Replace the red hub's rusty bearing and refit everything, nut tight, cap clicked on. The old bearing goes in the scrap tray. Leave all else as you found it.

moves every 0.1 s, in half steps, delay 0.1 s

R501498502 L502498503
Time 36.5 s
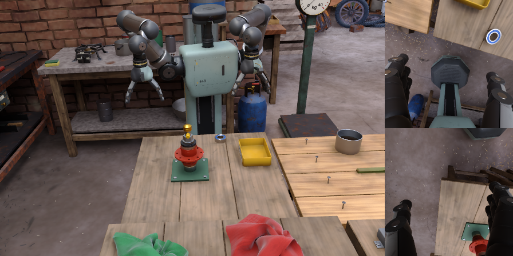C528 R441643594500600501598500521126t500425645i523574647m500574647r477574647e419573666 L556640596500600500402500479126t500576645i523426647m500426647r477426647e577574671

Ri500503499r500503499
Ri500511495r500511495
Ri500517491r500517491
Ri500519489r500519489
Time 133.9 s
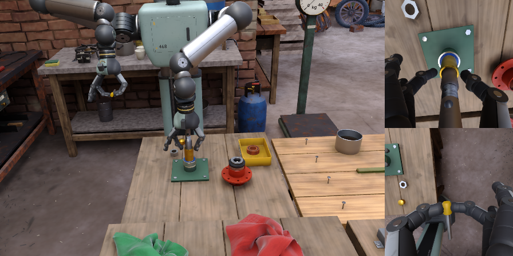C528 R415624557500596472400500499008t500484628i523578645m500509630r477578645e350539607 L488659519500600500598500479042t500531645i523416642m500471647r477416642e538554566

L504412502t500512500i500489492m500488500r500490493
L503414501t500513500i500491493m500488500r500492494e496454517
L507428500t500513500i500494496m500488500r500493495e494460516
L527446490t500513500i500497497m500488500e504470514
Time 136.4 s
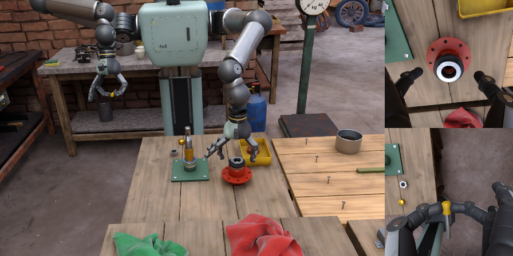C528 R415624557500596472400500499008t500483630i523578645m500508629r477578645e350539607 L531663500500600500598500479086t500552645i523397629m500449646r477398629e556563567

L502544503m500506500e491544494
L502530503t500499500m500506500e500536496
Rt500510494m500486491 L502514503t500497500m500506500
Lt500496500m500505500
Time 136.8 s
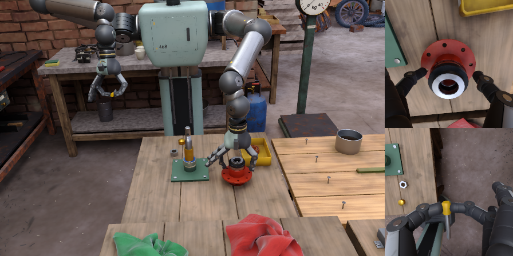C528 R415624557500596472400500499008t500483630i523578645m500508629r477578645e350539607 L531672500500600500598500479078t500551645i523397629m500455646r477398629e556571566

Lt500496500m500505500
Lt500496500m500505500
Lt500496500m500505500
Lm500505500
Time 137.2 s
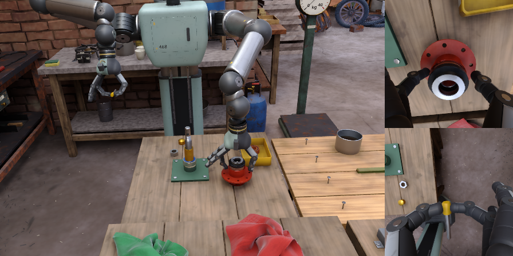C528 R415624557500596472400500499008t500483629i523578645m500508629r477578645e350539607 L531672500500600500598500479069t500547645i523397629m500461646r477398629e556571566

Lt500497500m500505500
Lt500496500m500500501
Lt500495500m500499500
Lt500495500
Lt500495500
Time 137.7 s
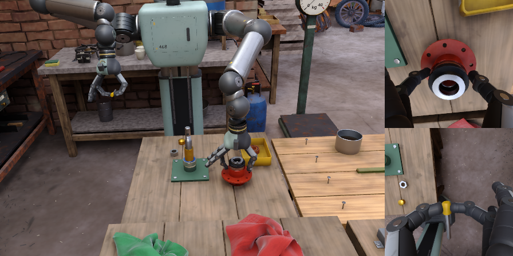C528 R415624557500596472400500499008t500483629i523578645m500508629r477578645e350539607 L531672500500600500598500479063t500542645i523397629m500461647r477398629e556571566

Lt500495500
Lt500495500
Lt500495500
Lt500495500
Lt500489498i500501501m500518497r500502502
Rm500486492 Lt500477494i500504504m500536490r500505504
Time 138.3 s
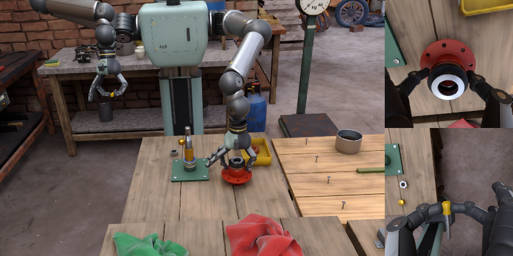C528 R415624557500596472400500499008t500483629i523578645m500508629r477578645e350539607 L532672500500600500598500479058t500536645i523397629m500461646r477398629e556571566

Lt500468489i500507506m500548481r500506505
Li500508506r500506505
Lt500466488i500507505m500548480r500506505
Li500506505r500506505
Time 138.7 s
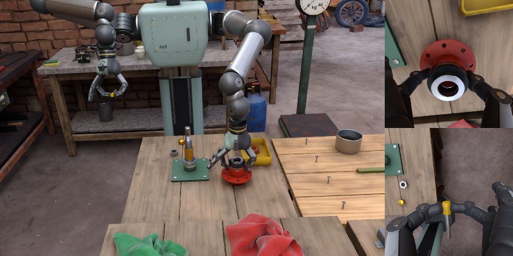C528 R415624557500596472400500499008t500483629i523578645m500508630r477578645e350539607 L532672500500600500598500479053t500534645i523405635m500464646r477403634e556571565

Li500507504r500507505
Li500507504
L499494503i500507504
L499492503i500507504r500503502
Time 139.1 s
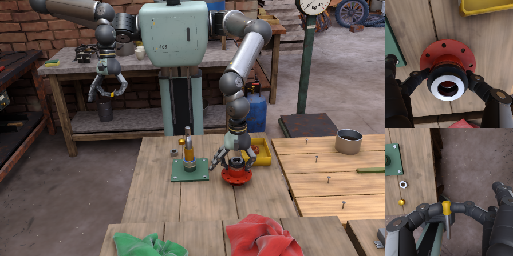C528 R415624557500596472400500499008t500483629i523578645m500508630r477578645e350539607 L531672500500600500598500479052t500534645i523413640m500464646r477411640e556571566

Rt500511493m500487492 Li500507504
hold
hold
L500474504
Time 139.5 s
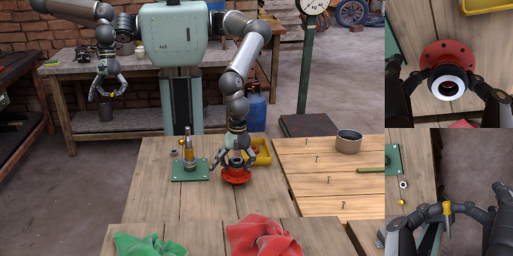C528 R415624557500596472400500499008t500483629i523578645m500509630r477578645e350539607 L531672500500600500598500479053t500534645i523420644m500464646r477413641e556571566

L498450504
L490422506
L480404513
L464386518
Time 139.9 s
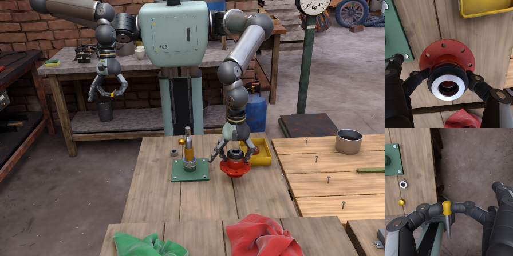C528 R415624557500596472400500499008t500483629i523578645m500509630r477578645e350539607 L530661501500600500598500479052t500534645i523420645m500464646r477413641e557566566

L450380525e480432510
L437384531e468422513
L427386535e455412519
L420396539e446420520
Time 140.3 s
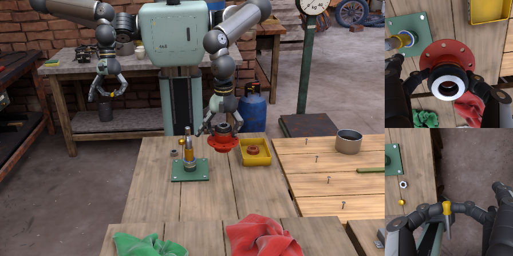C528 R415624557500596472400500499008t500483629i523578645m500509630r477578645e350539607 L518637506500600500598500478052t500534645i523420645m500464646r477413641e555551569

L417404541e443430522
L415422542e442446518
L416440539e442454518
L432472534e452474510
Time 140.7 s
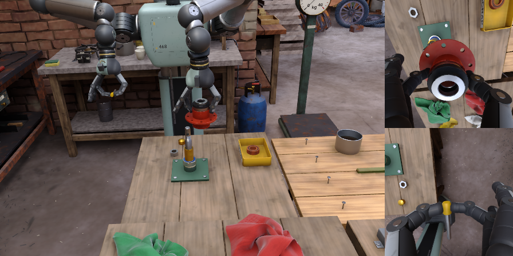C528 R415624557500596472400500499008t500483629i523578645m500509630r477578645e350539607 L499619514500600500598500478052t500534645i523420645m500464646r477413641e545535574

L449498528e467498500
L469520518e485514491
L487528509e492518488
Rm500487493 L499518506e499514491
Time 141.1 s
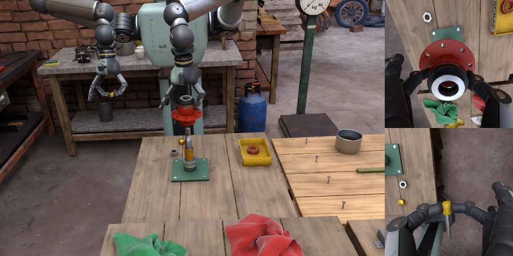C528 R415624557500596472400500499008t500483629i523578645m500509630r477578645e350539607 L489620519501600500598499479052t500534645i523420645m500464646r477413641e538532575

Le498506497
hold
L502494503
hold
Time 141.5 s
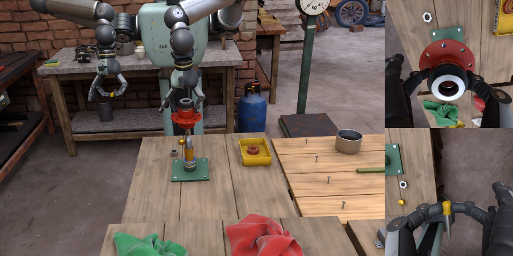C528 R415624557500596472400500499008t500483629i523578645m500509630r477578645e350539607 L489622519500600500598500479052t500534645i523420645m500464646r477413641e539534574

hold
L504498502
L504500502
L504498502
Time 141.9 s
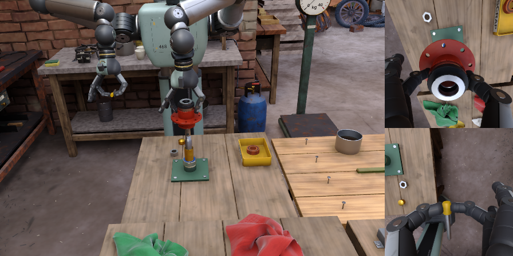C528 R415624557500596472400500499008t500483629i523578645m500509630r477578645e350539607 L489622519500600500598500479052t500534645i523420645m500464646r477413641e539534574

hold
hold
hold
L502498503501500497500
L500504504
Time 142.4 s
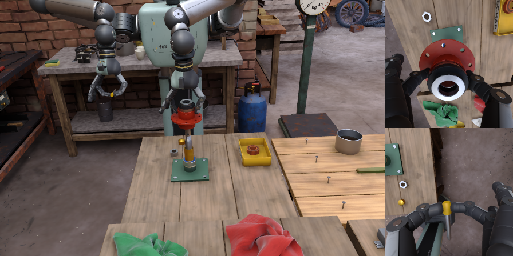C528 R415624557500596472400500499008t500483629i523578645m500509630r477578645e350539607 L489623519500600500598500479052t500534645i523420645m500464646r477413641e539534574

L500510504501500497500
L502514506
L503520505
L502526503
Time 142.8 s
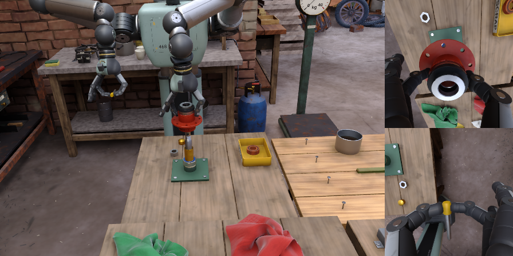C528 R415624557500596472400500499008t500483629i523578645m500509630r477578645e350539607 L489626519502600501598498479052t500534645i523420645m500464646r477413641e537535573

L502538503
L502550503
L502558503
L502558503e495534484
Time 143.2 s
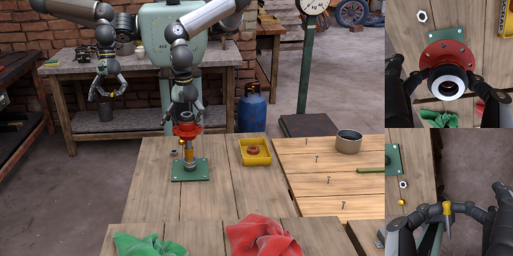C528 R415624557500596472400500499008t500483629i523578645m500509630r477578645e350539607 L489636519502600501598498479052t500534645i523420645m500464646r477413641e538541571

L502558503e493532485
L502556503e493536485
L502556503e493540485
L502554503e492536488
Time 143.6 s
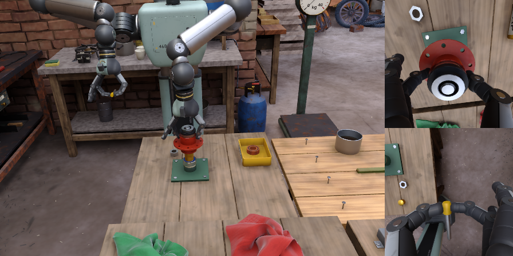C528 R415624557500596472400500499008t500483629i523578645m500509630r477578645e350539607 L489650519503600501598498479052t500534645i523420645m500464646r477413641e538548568

L502546503e492530491
L502534503e493524493
L502520503
L502512503
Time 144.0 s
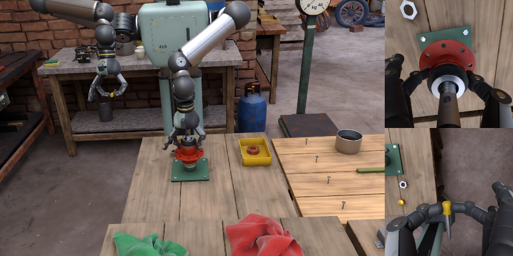C528 R415624557500596472400500499008t500483629i523578645m500509630r477578645e350539607 L489660519502600501598498479052t500534645i523420645m500464646r477413641e537554566

L502508503
L502510503
L504512502
L504512502
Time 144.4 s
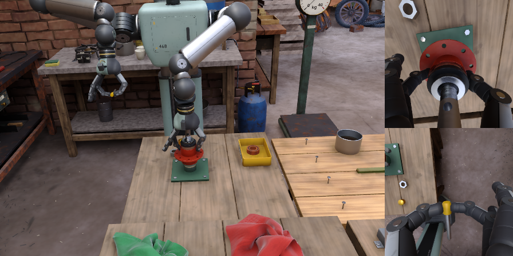C528 R415624557500596472400500499008t500483629i523578645m500509630r477578645e350539607 L489661519501600500598499479051t500534644i523420645m500465646r477413641e537556565

hold
hold
L505506504t500483496m500526494
Rt500511493m500487494 L505500504t500499500m500500501
Lt500501500
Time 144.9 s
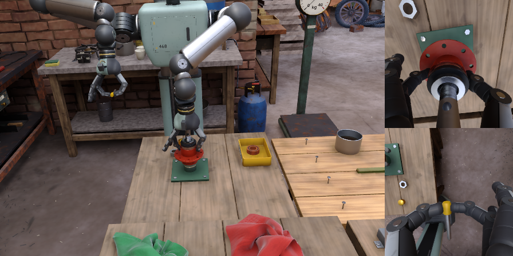C528 R415624557500596472400500499008t500483629i523578645m500509630r477578645e350539607 L489661519501600500598499479052t500534644i523420645m500464646r477413641e537556565

L503500505m500501500
Lt500501500m500501500
Rt500509494m500485491 Lt500501500
L502494503t500505500i500499499m500497500r500499499
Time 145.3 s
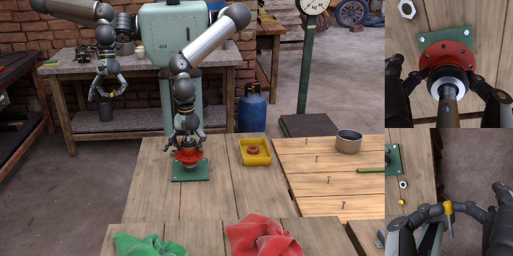C528 R415624557500596472400500499008t500485627i523578645m500510632r477578645e350539607 L489662519502600501598498479057t500536645i523420645m500462646r477413641e537556565

L501488502t500511500i500488493m500492500r500492494
L501470502t500511500i500486492m500491500r500488491
Rt500508495m500484489 L499450506500498500500t500507500i500484490m500495500r500488491
L497436514500494500500i500487491m500500499r500491493
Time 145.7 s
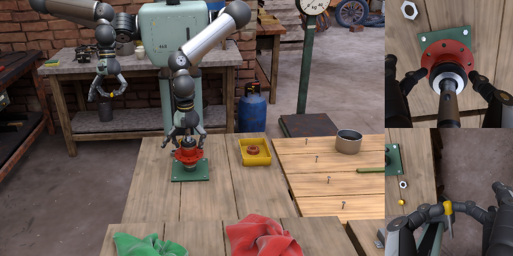C528 R415624557500596472400500499007t500485627i523578645m500510632r477578645e350539607 L489657519502600501598498479072t500545645i523409639m500455647r477405636e537554566

L491434523500490500500i500491493m500502500r500494495
L483458537500488500500i500494495
L477488546500486500500e502492503
L470526557499482503500e500512496
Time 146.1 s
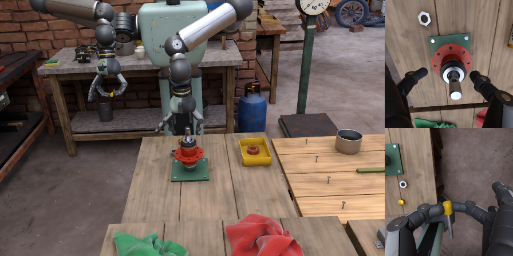C528 R415624557500596472400500499007t500485627i523578645m500510632r477578645e350539607 L486647525502600500599498486072t500546645i523399630m500456646r477398630e539547568

L464554566499478503500i500499499
L462580571499472503500
Rt500508496m500484488 L465590568499472503500
L468588561501476502500
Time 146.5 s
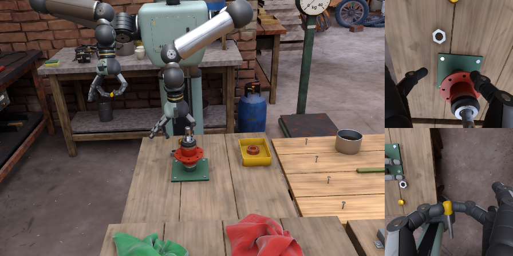C528 R415624557500596472400500499007t500485627i523578645m500510632r477578645e350539607 L478660538501600500600499504072t500546645i523398630m500456647r477398629e539553566

L475576549500484500500e476552489
L481558538498492501500i500498498e477540493
L489540524e488530496
L497520514e492516498
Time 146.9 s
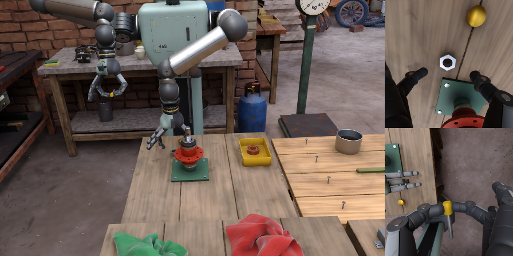C528 R415624557500596472400500499007t500485627i523578645m500510631r477578645e350539607 L472675548500600500599500514072t500546645i523399631m500456647r477398629e535565563

L502506506
L501498502
hold
Rt500507497m500483488
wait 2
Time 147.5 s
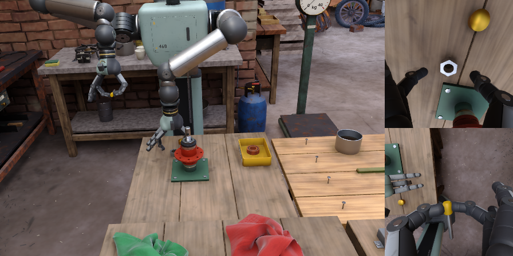C528 R415624557500596472400500499007t500485627i523578645m500510631r477578645e350539607 L472677549500600500599500514072t500546645i523399631m500456647r477398629e534567563

L501496502
hold
hold
hold
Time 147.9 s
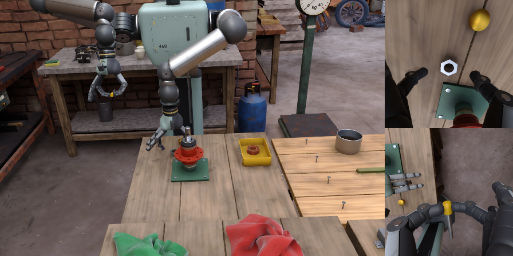C528 R415624557500596472400500499007t500485628i523578645m500510631r477578645e350539607 L472677549500600500599500514072t500546645i523399631m500456647r477398629e534567563

L503508501t500496500i500498498m500504500
L503518501500498500500t500495500m500505500
L503524501m500505500
L503524501t500495500i500498498m500505500
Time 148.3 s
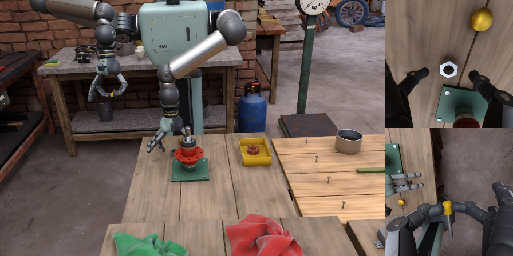C528 R415624557500596472400500499007t500485628i523578645m500510631r477578645e350539607 L472679548500600500599500515066t500543645i523399631m500459647r477398629e533568563

Rt500507498m500483487 L501520502t500495500m500505500
L501514502t500495500m500505500
Lt500495500m500505500
Lt500495500m500505500
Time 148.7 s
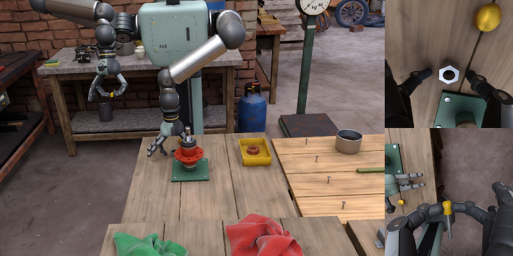C528 R415624557500596472400500499008t500484629i523578645m500509630r477578645e350539607 L472684548500600500599500515056t500538645i523400631m500464647r477398629e533571563

Rt500509495 Lt500495500m500505500
Lt500495500m500505500
Lt500495500m500505500
Lt500495500m500505500
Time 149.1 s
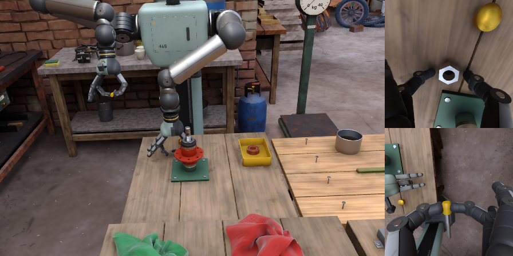C528 R415624557500596472400500499008t500483630i523578645m500508630r477578645e350539607 L472684548500600500599500515046t500533645i523400631m500470647r477398629e533572563

Rm500485490 Lt500495500m500505500
Lt500495500m500505500
Lt500495500m500505500
Lt500495500m500505500
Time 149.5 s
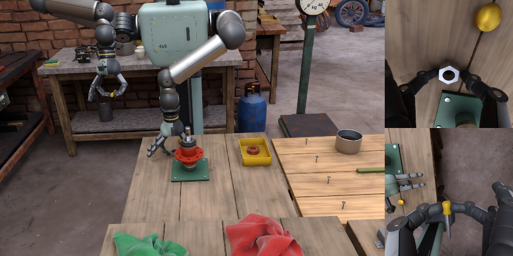C528 R415624557500596472400500499008t500483630i523578645m500509630r477578645e350539607 L472684548500600500599500515035t500528645i523400631m500476647r477398629e533572563

Lt500495500m500505500
Lt500495500m500505500
L502500503t500496499i500498498m500507498
Lt500489496i500501500m500519493r500504503
Lt500481493i500504503m500530486r500506505
Lt500480492i500506504m500531485r500506505
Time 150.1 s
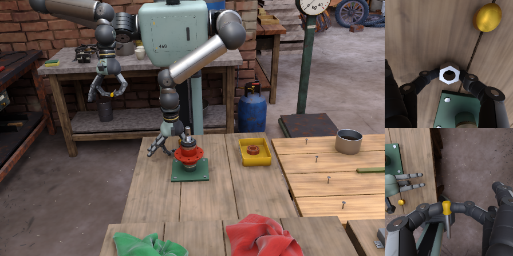C528 R415624557500596472400500499008t500483630i523578645m500509630r477578645e350539607 L472684548500600500599500515028t500524645i523401632m500479647r477398630e533572563

L503496501t500479492i500505504m500532485r500506505
L503480501500498500500i500503502r500506505
L502460499500494500500r500507505
L505438492500486500500i500501501r500507505
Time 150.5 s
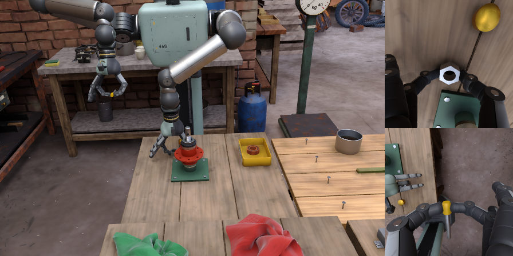C528 R415624557500596472400500499008t500483630i523578645m500509630r477578645e350539607 L472682548500600500599500516026t500523645i523410639m500480646r477405636e533571563

Rt500510494m500486491 L510420486500480500500i500503502r500504503e520452506
L517404475500470500500r500504502e523444509
L522394464500460500500e526444512
L527390457500456500500i500501500r500501500e525448513
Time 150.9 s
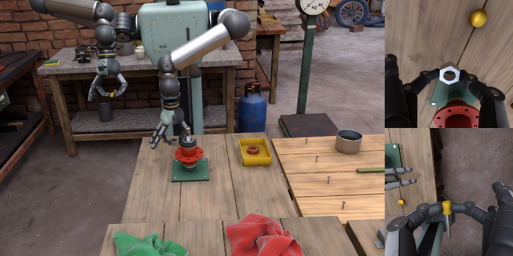C528 R415624557500596472400500499008t500483630i523578645m500509630r477578645e350539607 L474666545500600500595500530026t500523645i523412641m500480646r477412640e537561564

L531392452500454500500r500503502e516438518
L532398446500454500500i500501500r500505503e505430523
L534402442500456500500i500504502m500531485e494430525
L534416442500464500500i500505503r500502501e490446521
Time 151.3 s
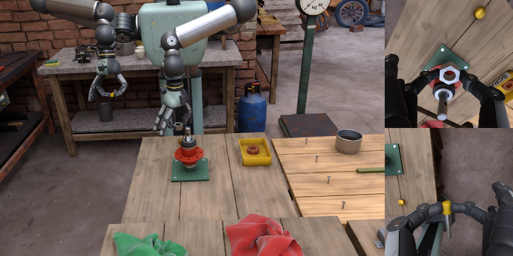C528 R415624557500596472400500499008t500483630i523578645m500509630r477578645e350539607 L480644534500600500580500561026t500523645i523414641m500480646r477415642e542548568

L532436446500474500500
L529466453500484500500
L524494463499490498500
L517516478
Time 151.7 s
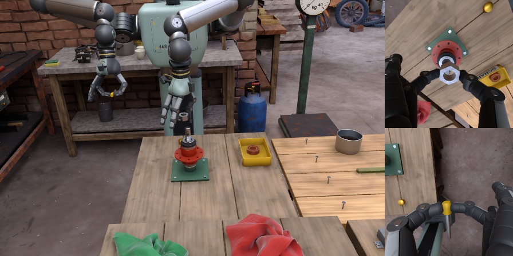C528 R415624557500596472400500499008t500483630i523578645m500509630r477578645e350539607 L486630522499600500565500576026t500523645i523418644m500480646r477417643e541540571

L509526492
L504518500
hold
L502498503
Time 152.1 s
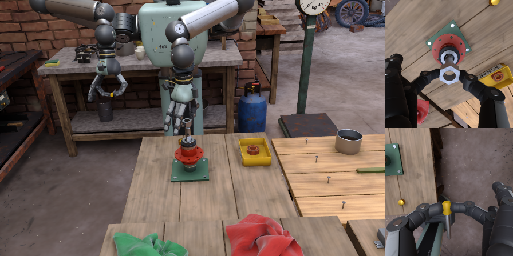C528 R415624557500596472400500499008t500483630i523578645m500509630r477578645e350539607 L489634519500600500564500577026t500523645i523419644m500480646r477417643e540543570

hold
Rt500510493m500486492
hold
L502504503
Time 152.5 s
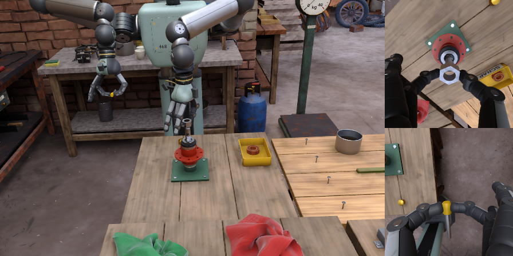C528 R415624557500596472400500499008t500483629i523578645m500509630r477578645e350539607 L489634519500600500564500577026t500523645i523419644m500480646r477417643e540543570

L502516503
L504524502
L504526502
L501528502
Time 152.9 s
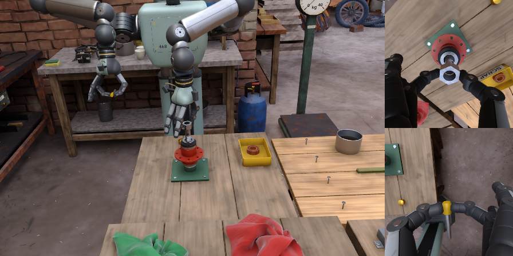C528 R415624557500596472400500499008t500484629i523578645m500509630r477578645e350539607 L489637519500600500564500577026t500523645i523419644m500480646r477417643e541545569

L501532502
L502532503
L502530503
L502522503500512500500e493508497
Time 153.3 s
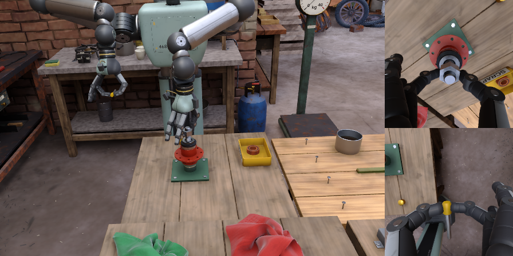C528 R415624557500596472400500499008t500484629i523578645m500509630r477578645e350539607 L489644519500600500564500577026t500523645i523419644m500480646r477417643e541549568

L501508502501534502500e489492502
L502500503500562500500r500501500
L502500503500586500500
L502500503500598500500
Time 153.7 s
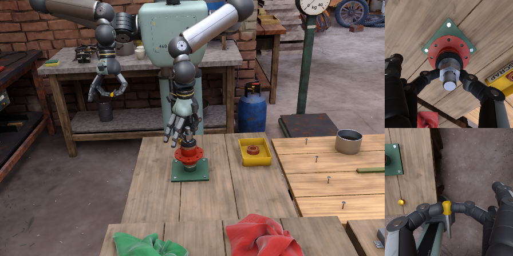C528 R415624557500596472400500499008t500484629i523578645m500509630r477578645e350539607 L489647519500600500581500559026t500523645i523419644m500480646r477418644e539548568

L502500503501602502500r500503501
L502500503500580500500e491496501
L502500503500540500500
hold
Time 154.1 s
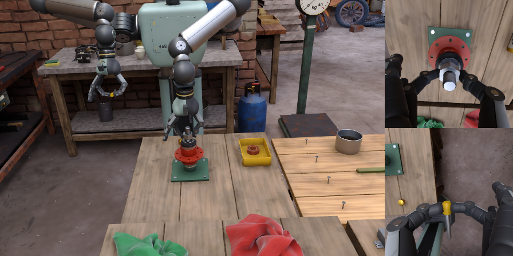C528 R415624557500596472400500499008t500484629i523578645m500509630r477578645e350539607 L488647519500600500600500495026t500523644i523419644m500480646r477420644e538544569

hold
Lt500484494m500524490r500501500
Lt500494499m500509498
L502498503t500501500m500500501r500499500
Rm500487493 Lm500499500r500499500
Lt500501500
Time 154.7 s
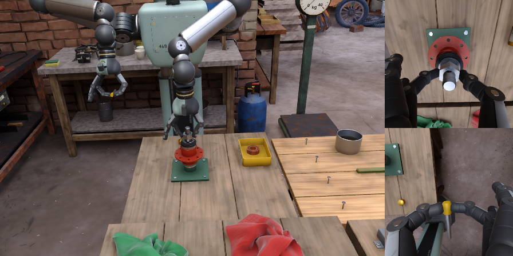C528 R415624557500596472400500499008t500484629i523578645m500509630r477578645e350539607 L488647519500600500599500490029t500525645i523419644m500478647r477421644e538544569

L501500502499500498500t500501500m500500499
L499506503498500485500t500503499m500498499
L495510503498500471500t500508500i500493496m500493500r500492496
L489512505495500463500t500510500i500488493m500488500r500486492
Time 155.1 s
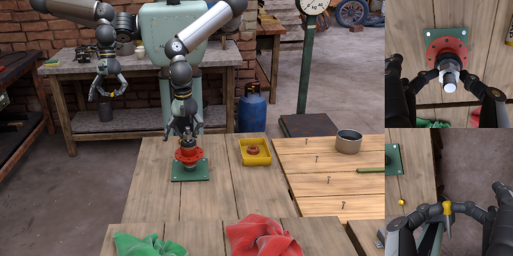C528 R415624557500596472400500499008t500484629i523578645m500509630r477578645e350539607 L489648519507600500599493490033t500526645i523419644m500476646r477421644e534544569

L485512502495500465500t500512500i500484490m500487500r500484490
L488506503496500479500t500510500i500487490m500490500r500487491
L490502504t500506500i500491493r500489492
L498500504i500493494r500492494
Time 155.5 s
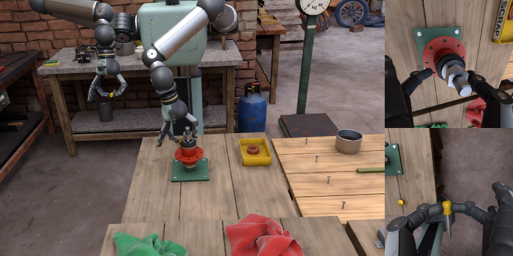C528 R414624557500596472400500499008t500484629i523578645m500509630r477578645e350539607 L485650519527596497596472490057t500538645i523404635m500464646r477404635e514548570

L496500500r500495496
L480500484
L463500469i500496497
L453498475500500500500e434548509
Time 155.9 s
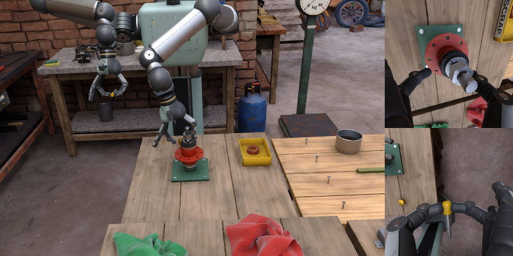C528 R415624557500596472400500499008t500484629i523578645m500509630r477578645e350539607 L483650517527596497596473491062t500542645i523400632m500462647r477398629e511550571

L455498493i500498498
L466498514t500496500
L482498531t500496500
L502498544
